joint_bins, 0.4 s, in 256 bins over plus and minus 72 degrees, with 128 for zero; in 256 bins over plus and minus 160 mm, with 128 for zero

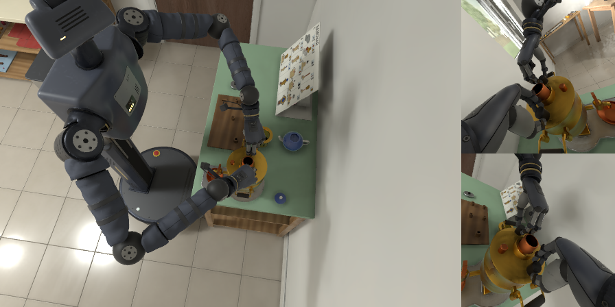R joints 46 47 -62 104 63 -42 -2, 540 -112 253, 13 16 -98, 62 76 21, 19, tips 12 30 124, 24 64 126, 7 64 125, -10 43 56, -22 42 51. L joints 68 36 -89 94 86 -32 -19, 537 13 251, 8 -19 -98, -34 92 -21, 19, tips 14 -31 124, 24 -65 125, 6 -63 125, -11 -43 56, -22 -42 51. Torso joints 825. Base. Camera 542 -484 1313, -7 40 -92, 98 19 1

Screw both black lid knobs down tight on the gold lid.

121 126 133 135 101 122 158 11 128 127 128 128 129 128 128 128 128 128 128 128 128 128 128 128 128 128 128 128 128 128 11 128 128 128 128 128 128 128 128 128 128 128 128 128 128 128 128 128 128 128
